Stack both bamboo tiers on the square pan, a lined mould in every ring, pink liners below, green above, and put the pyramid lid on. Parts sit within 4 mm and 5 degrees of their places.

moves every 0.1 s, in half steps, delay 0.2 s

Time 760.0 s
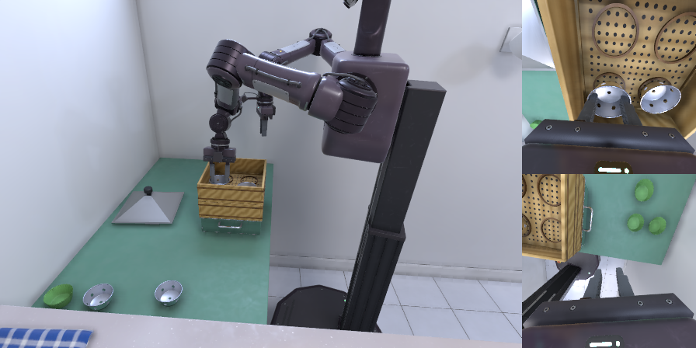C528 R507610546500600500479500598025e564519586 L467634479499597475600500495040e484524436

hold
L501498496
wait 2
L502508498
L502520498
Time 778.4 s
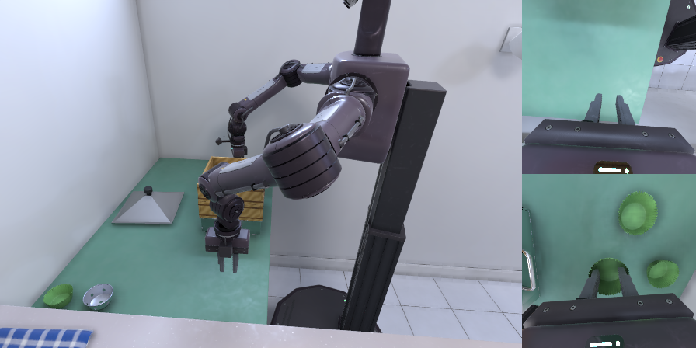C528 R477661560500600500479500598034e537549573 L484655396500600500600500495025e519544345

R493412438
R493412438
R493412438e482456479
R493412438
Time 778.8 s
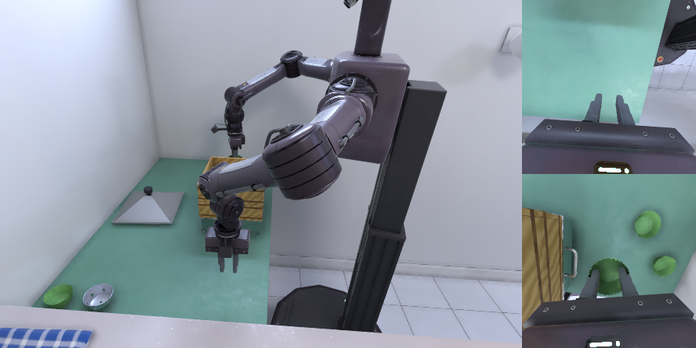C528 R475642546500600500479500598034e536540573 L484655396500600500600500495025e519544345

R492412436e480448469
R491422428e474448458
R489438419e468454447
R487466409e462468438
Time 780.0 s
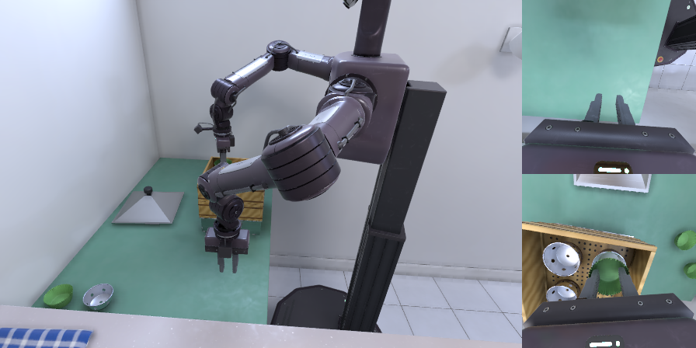C528 R468629503501600500479500598034e520530548 L484655397500600500600500495025e519544345

hold
hold
R502516502
R505534503500500502500
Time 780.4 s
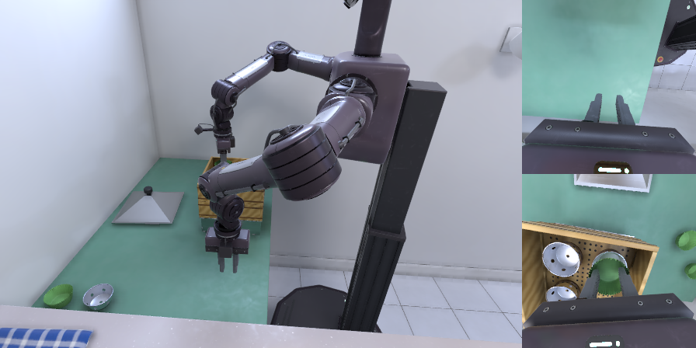C528 R468629503500600500479500598034e520530548 L484655396500600500600500495025e519544345

R505540503
R504536501
R502526500
R504516501
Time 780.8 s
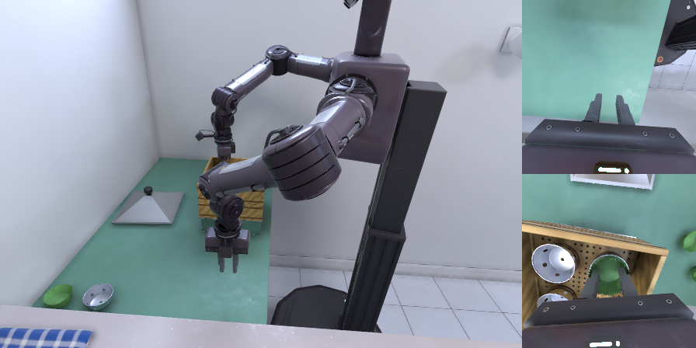C528 R468636503500600501479499598034e519534548 L484655396500600500600500495025e519544345

R502506502
R502502502500500500490
R502502502
R504502501
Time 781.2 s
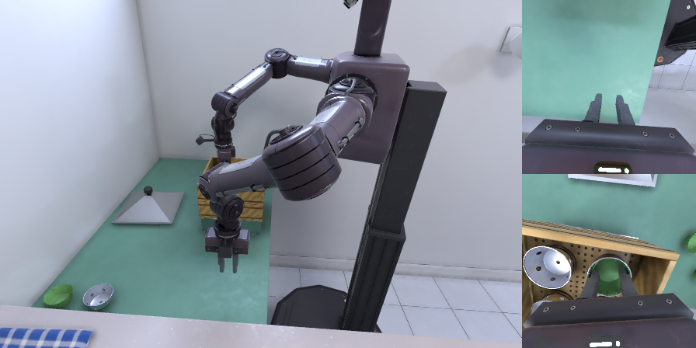C528 R468640503500600501479499598034e519537547 L484655396500600500600500495025e519544345

hold
hold
hold
hold
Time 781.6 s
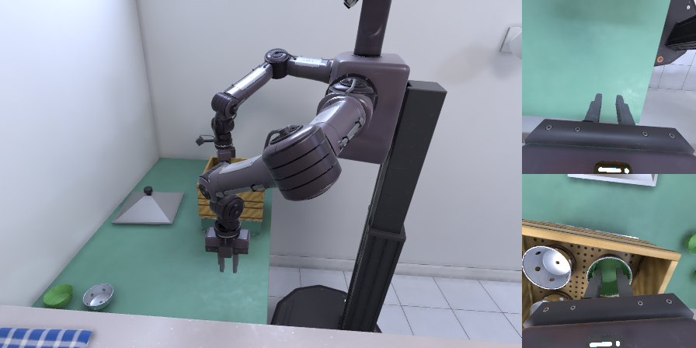C528 R468640503500600501479499598024e519537547 L484655396500600500600500495025e519544345

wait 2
R502482502e499486496
R503462504e502474500
R500434510e510460512
R497414525498500502500e516454519
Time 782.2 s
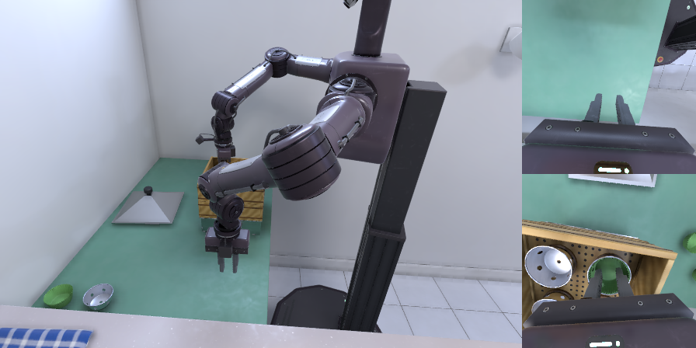C528 R468638504500600501479499598024e519536547 L484655396500600500600500495025e519544345

R492420552499500506500
R486442576498500509500
R481476595498500509500
R478506602498500509500
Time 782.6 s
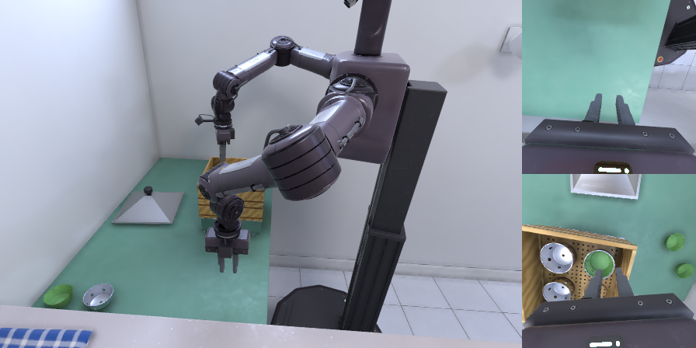C528 R466622511496600500479499598024e523526553 L484655396500600500600500495025e519544345

R477534596498500509500e521516535
R478552588498500511500
R482564579500500508500
R484570576500500508500
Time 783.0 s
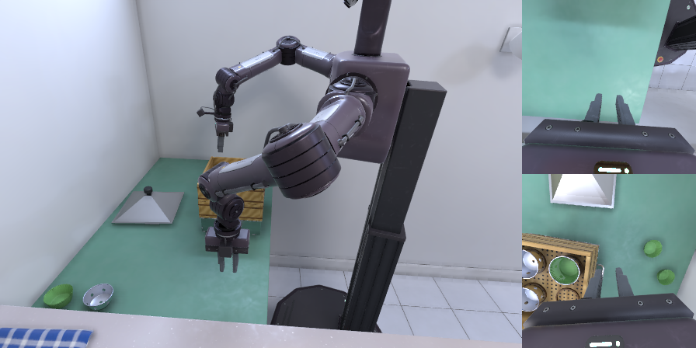C528 R460627535489599497479500598024e531528565 L484655397500600500600500495025e519544345

R486572576500500508500
R486572576498500509500
R484572576498500509500
R483572574500500508500
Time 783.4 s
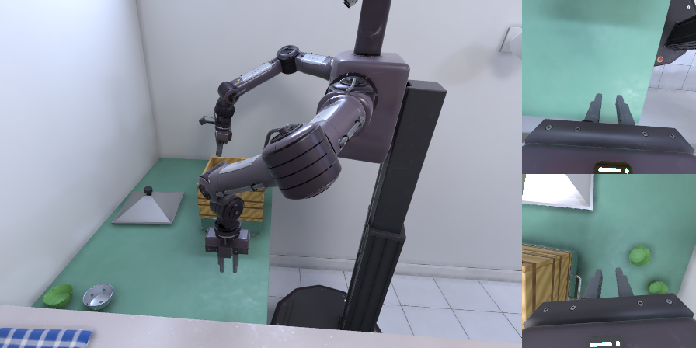C528 R456641549484599497479500598024e532535568 L484655396500600500600500495025e519544345

R485572572500500508500
R486566566498500509500
R489548551500500508500
R494530534
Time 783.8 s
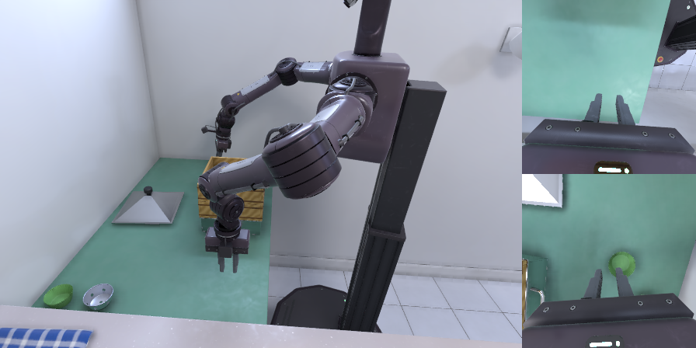C528 R452657566479598495479500598024e532547568 L484655396500600500600500495025e519544345

R499512514
hold
hold
hold
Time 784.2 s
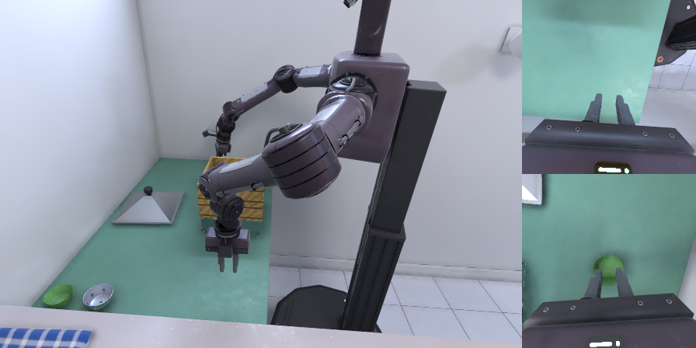C528 R450663572476597495479500598024e531554566 L484655396500600500600500495025e519544345

R504518501
R504538501
R506544499
R502538500
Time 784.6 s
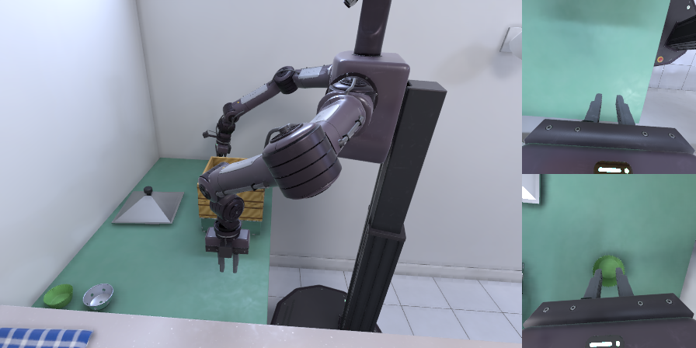C528 R451667572476597495479500598024e531557564 L484655396500600500600500495025e519544345

R502528500
R504516499500500502513
R504506501
R504502501
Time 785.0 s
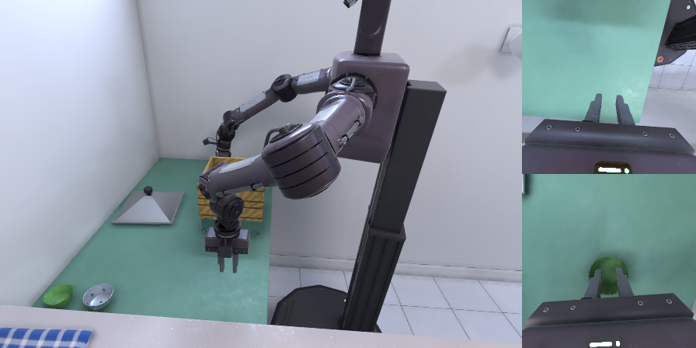C528 R450674572476597495479500598024e529563561 L484655396500600500600500495025e519544345

hold
hold
hold
hold
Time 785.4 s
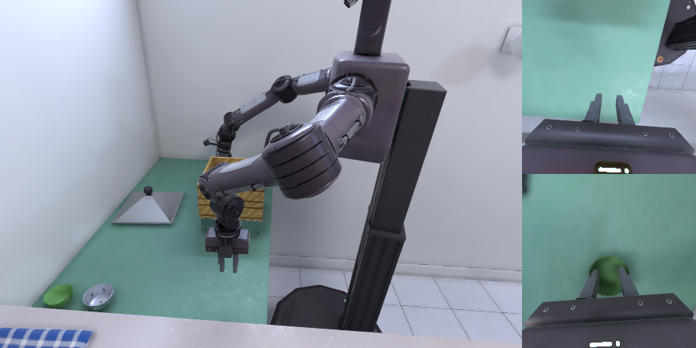C528 R450675572476597495479500598035e530564560 L484655396500600500600500495025e519544345

hold
R506484491
R508466478e510480522
R509444464e512464532
R513426449
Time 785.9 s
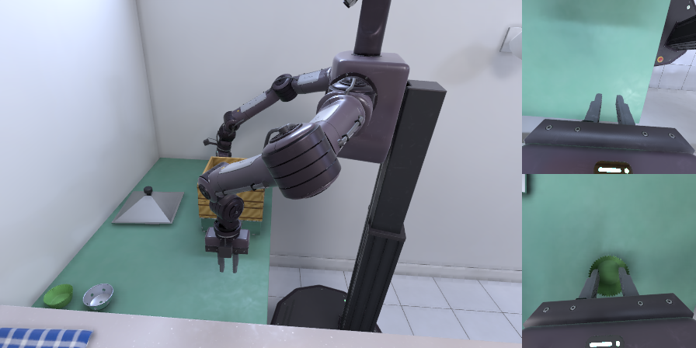C528 R451673570476597495479499598035e530562562 L484655396500600500600500495025e519544345

R514414443498502500500
R513412439
R513414439
R513414439e505452507
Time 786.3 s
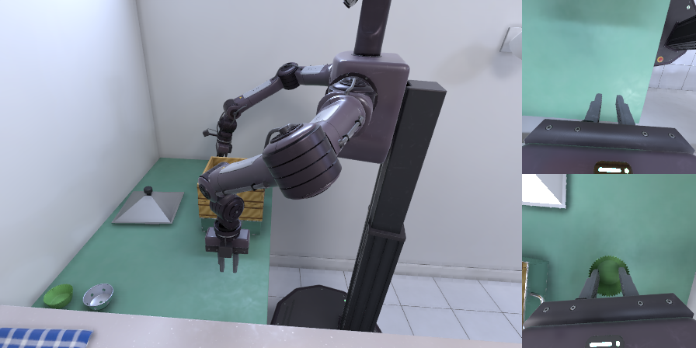C528 R453656559475597495480500598035e535552570 L484655396500600500600500495025e519544345

R513414439e499452504
R513412439e500458500
R513412439e497456494
R513416439
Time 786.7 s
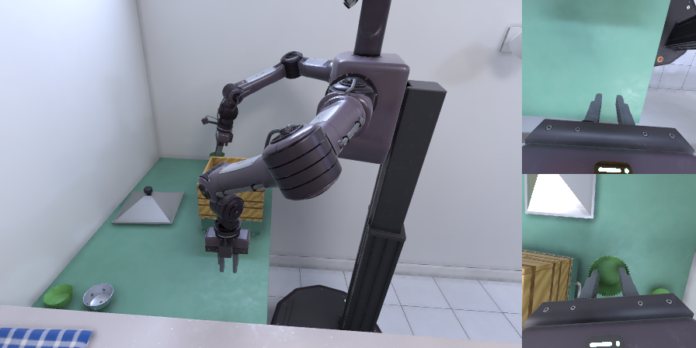C528 R455637545475597495480500598035e537541574 L484655396500600500600500495025e519544345

R513422430
R516436420498498500500
R518462409
R518486401e464494460
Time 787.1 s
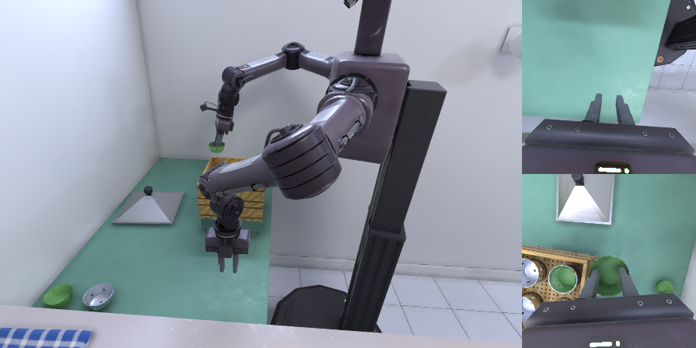C528 R458619530475597495480500598035e536532572 L484655396500600500600500495025e519544345

R519504397e458498451
R519512397500500502500
R520522399
R520530403
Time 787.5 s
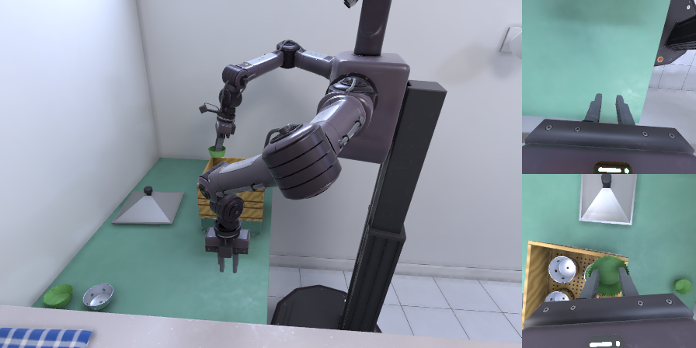C528 R462617508475597495479500598035e530530565 L484655396500600500600500495025e519544345

R519538407498500500500
R516540414e469524441
R513530437e476516449
R511520461
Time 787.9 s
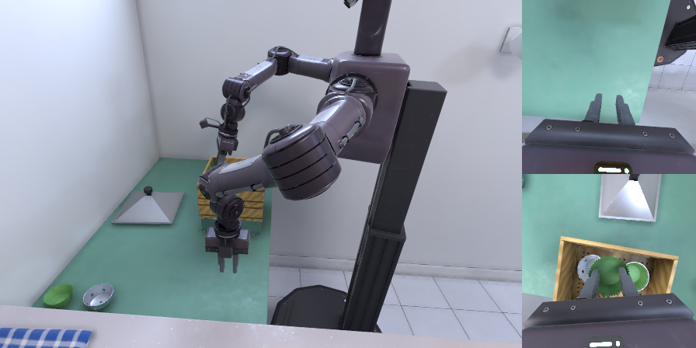C528 R465625486474596495479500598035e521535552 L484655396500600500600500495025e519544345

R507508482
hold
hold
hold
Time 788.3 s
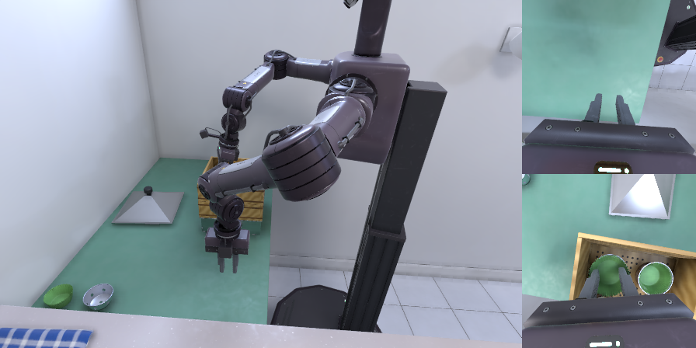C528 R467628478474596495479500598035e518538544 L484655396500600500600500495025e519544345

hold
R502518502
R505536503
R505540503
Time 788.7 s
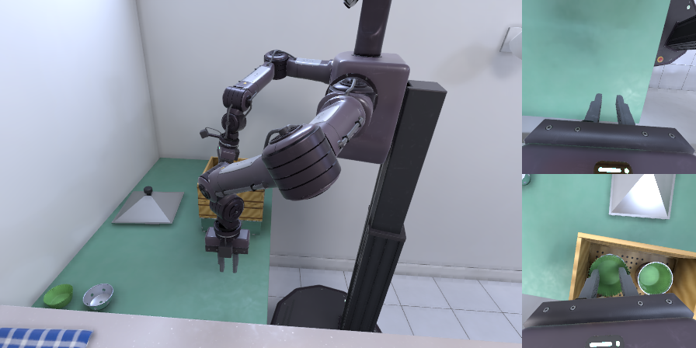C528 R467629478474596494479500598035e518538544 L484655396500600500600500495025e519544345

R503534504
R502526502
R502516502
R502508502
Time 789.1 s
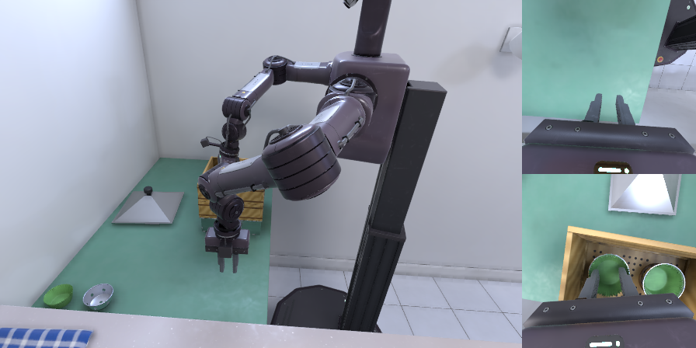C528 R467638479474596494479500598035e517543544 L484655396500600500600500495025e519544345

R502502502500500500490
R502500502
R502500502
hold
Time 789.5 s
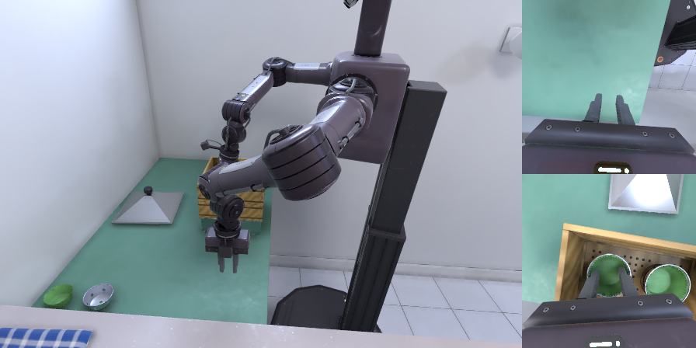C528 R467639479474597494479500598035e517544543 L484655396500600500600500495025e519544345

hold
hold
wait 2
R504482501
R503462504e500478502
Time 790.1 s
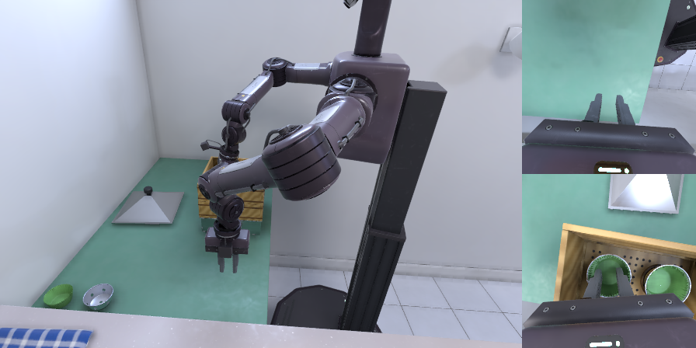C528 R467640479475597494479500598025e517544543 L484655396500600500600500495025e519544345

R504438520e507458517
R510426541500500498500
R511438571501500496500
R514462595501500494500
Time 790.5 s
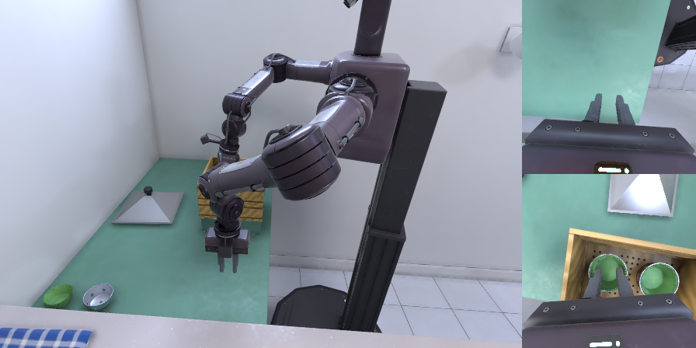C528 R467632480474596494479500598025e518539546 L484655396500600500600500495025e519544345

R516478605500500492500
R514482607500500492500e542486559
R514486607503500493500e542480551
R516490605503500493500
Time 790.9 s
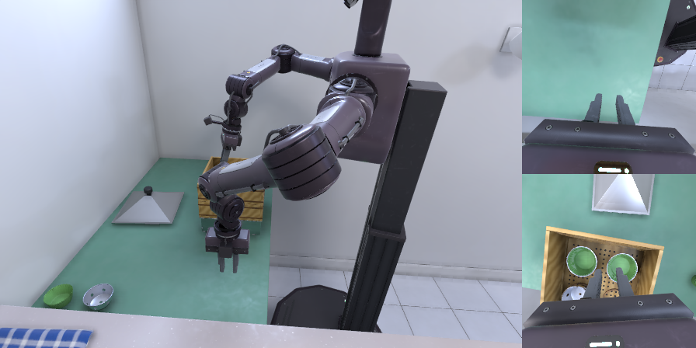C528 R469622502479598495479501598025e529533564 L484655397500600500600500495025e519544345

R516504605503500493500
R514520605503500493500
R515538601502500491500
R514550595501500494500
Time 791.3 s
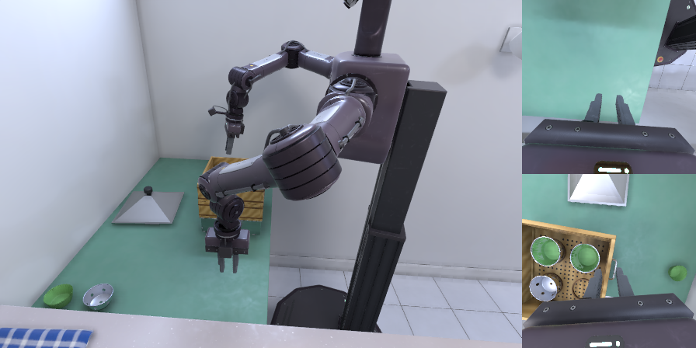C528 R471621522483599496479500598025e536531572 L484655396500600500600500495025e519544345

R513558591501500494500e520518519
R513558591501500496500
R513556589503500495500
R515558589503502493500
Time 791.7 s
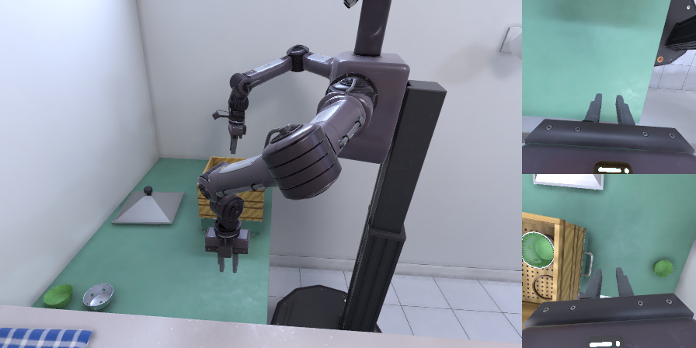C528 R474631544489599497479501598025e543535578 L484655396500600500600500495025e519544345

R513558589501502494500
R511558592501500496500
R513558591503500495500e490522492
R513556589503500495500
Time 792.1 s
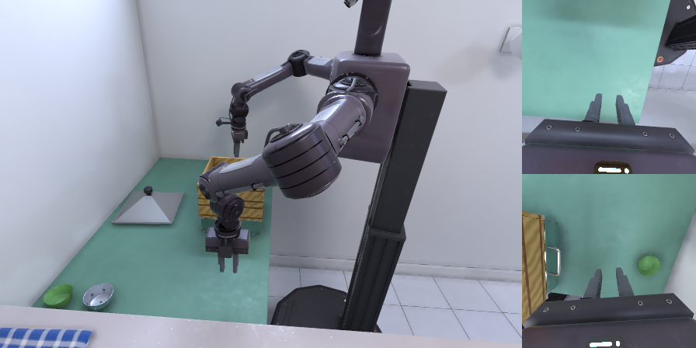C528 R476646566494600498480501598025e545542581 L484655396500600500600500495025e519544345

R512554587501500496500
R513552581501500496500
R509538561501500496500
R505524538
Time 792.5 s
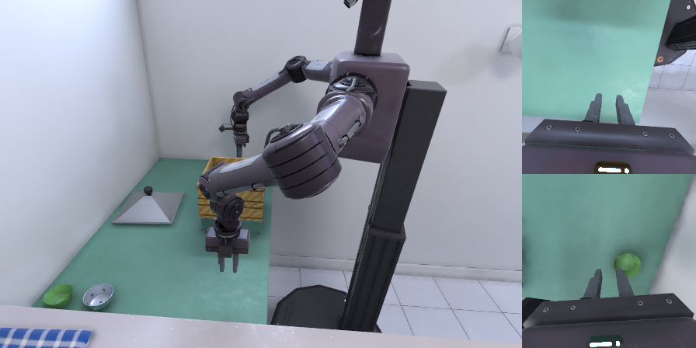C528 R479659586498600499480501598025e542549578 L484655396500600500600500495025e519544345

R503510518502500500500e494524489
Re497514494
hold
hold
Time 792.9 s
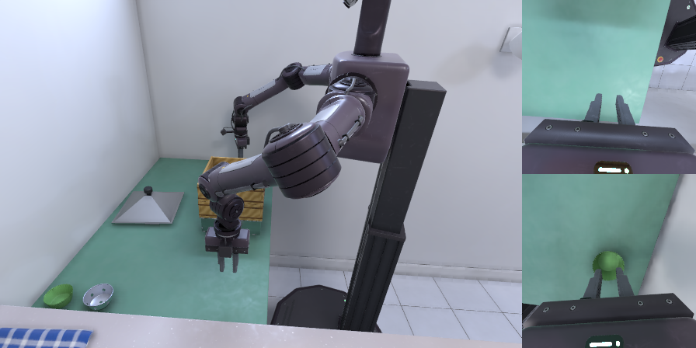C528 R479664593500600500479500598025e541553576 L484655397500600500600500495025e519544345

hold
hold
R504520499
R504538497
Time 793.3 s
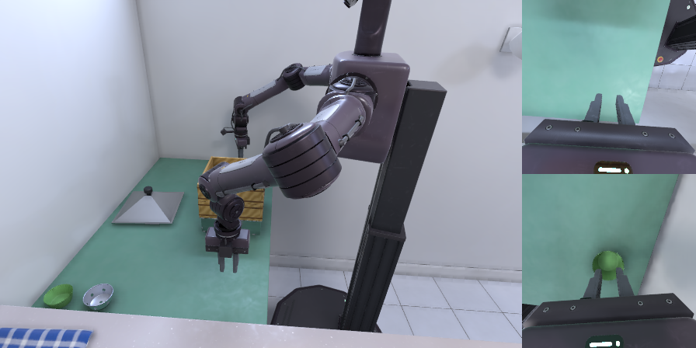C528 R479664593500600500479500598025e541553576 L484655397500600500600500495025e519544345

R504544497
R502538500
R504528499
R502516500500500500511
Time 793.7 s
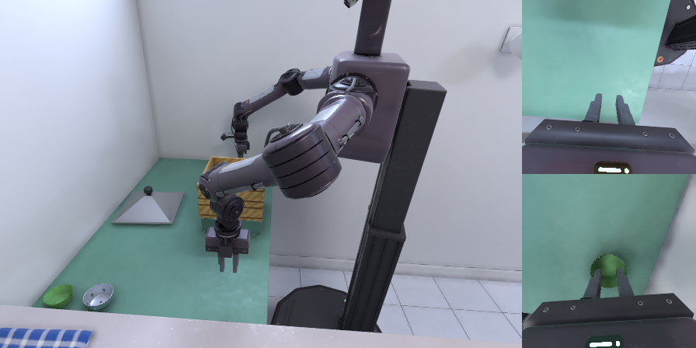C528 R479672593500600500479500598025e539558573 L484655397500600500600500495025e519544345

R502508500
hold
hold
hold
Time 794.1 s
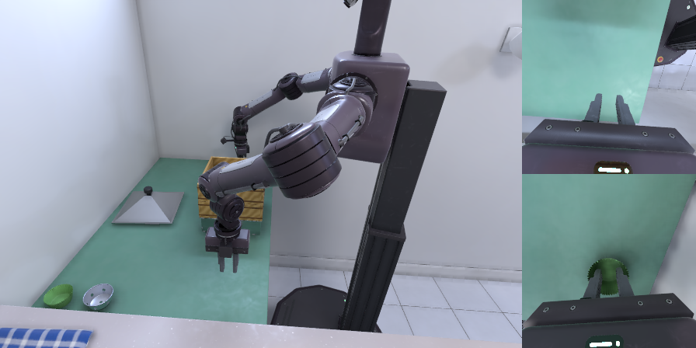C528 R479675593500600500479500598030e537562570 L484655396500600500600500495025e519544345

hold
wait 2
R506488487
R507472470
R509452451
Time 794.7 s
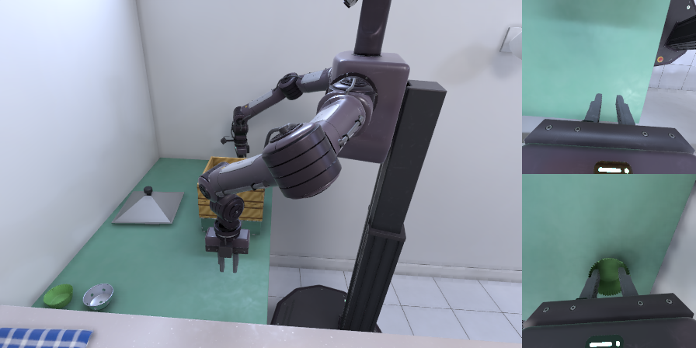C528 R479675593500600500479500598033e537562570 L484655396500600500600500495025e519544345

R512436433
R510428423e521450525
R511428419e511454516
R511428417500500500500
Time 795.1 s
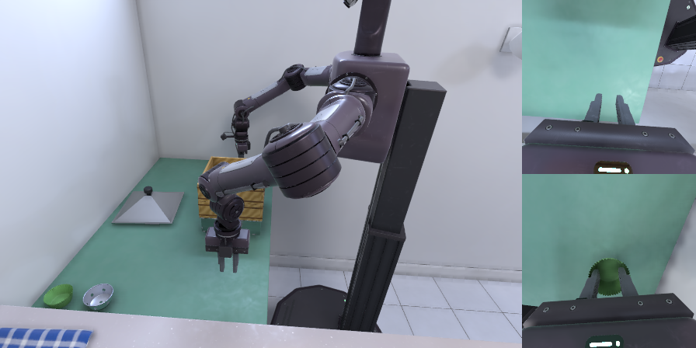C528 R480664581500600500479500598033e543554577 L484655397500600500600500495025e519544345

R511428417
R511428419
R511428419
R511428419e488470492
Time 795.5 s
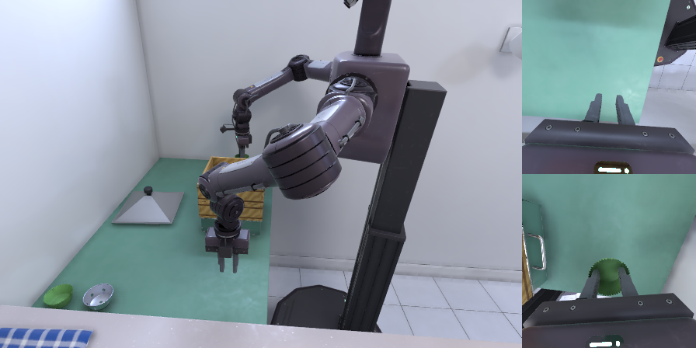C528 R483648562499600501479499598033e546545581 L484655396500600500600500495025e519544345

R510428421e481462485
R509428419e473450477
R511430419e472438471
R513434416e471432463
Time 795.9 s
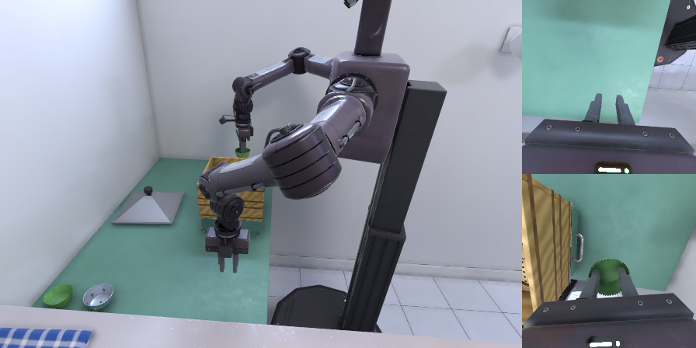C528 R485630542500600501479499598033e543534579 L484655396500600500600500495025e519544345

R512440412e470444461
R513460404e461470454
R513484398500500500500e454492452
R513506396e449506444
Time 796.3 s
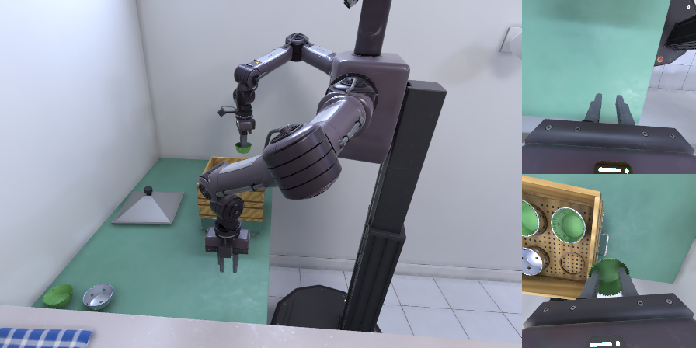C528 R487618522500600501480499598033e537523570 L484655396500600500600500495025e519544345

R513518396
R513526398
R513530398
R514534402
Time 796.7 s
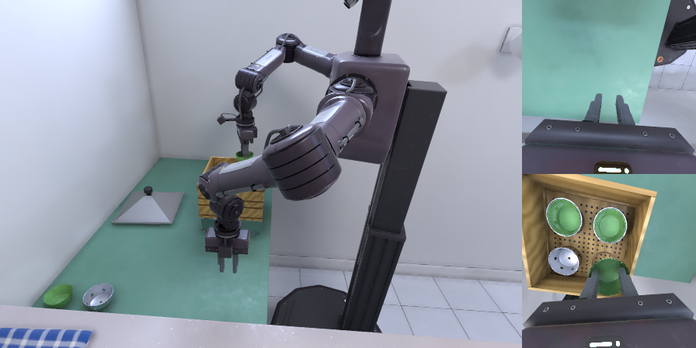C528 R489621499500600501480499598033e526525557 L484655396500600500600500495025e519544345

R511532408e461524424
R509526431e472518440
R508518458e484512460 Le498502502
R505508483e492508481
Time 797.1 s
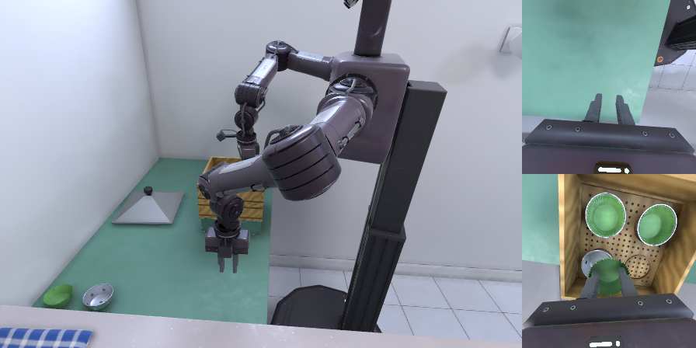C528 R491628479500600502480499598033e517531542 L484655396500600500600500495025e518544345

R504500497
hold
hold
hold
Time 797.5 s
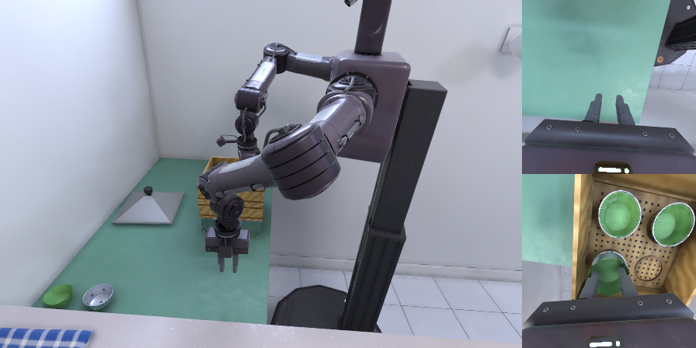C528 R492629477500600501480499598033e517532540 L484655396500600500600500495025e518544345

R502516502502500502500
R505534503
R505540503502500502500
R503536504
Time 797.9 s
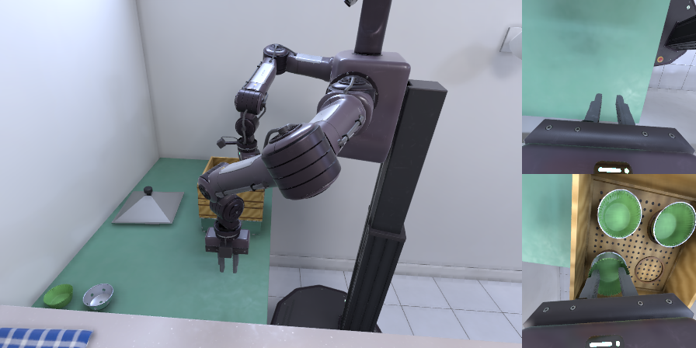C528 R492633477499600502479498598033e516534539 L484655396500600500600500495025e518544345

R502524502
R504516501
R502508502
R502502502500500500490
